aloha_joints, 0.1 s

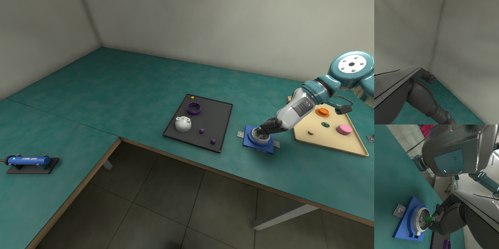R joints 93 52 -76 89 128 -81 -118, 530 -190 57, 28 40 -87, -78 62 3, 2, tips 15 34 124, 16 58 126, 7 44 63. L joints 153 42 -84 117 74 -98 144, 530 153 432, 69 -45 -56, -57 -82 -4, 96, tips 15 12 123, 21 -106 124, 4 -106 125. Torso joints 158. Base. Camera 215 8 407, 66 7 -75, 10 -99 0
[2.670, 0.730, -1.469, 2.036, 1.290, -1.709, 2.506, 1.00, 0.015, 0.012, 0.123, 0.021, -0.106, 0.124, 0.004, -0.106, 0.125, 1.627, 0.903, -1.319, 1.545, 2.227, -1.421, -2.051, 0.02, 0.015, 0.034, 0.124, 0.016, 0.058, 0.126, 0.007, 0.044, 0.063, 0.158, 0.000, 0.000, 0.000]

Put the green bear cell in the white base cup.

[2.671, 0.730, -1.468, 2.036, 1.290, -1.710, 2.506, 1.00, 0.015, 0.012, 0.123, 0.021, -0.106, 0.124, 0.004, -0.106, 0.125, 1.603, 0.896, -1.320, 1.526, 2.229, -1.420, -2.069, 0.00, 0.016, 0.042, 0.121, 0.017, 0.050, 0.123, 0.006, 0.044, 0.063, 0.158, 0.000, 0.000, 0.000]
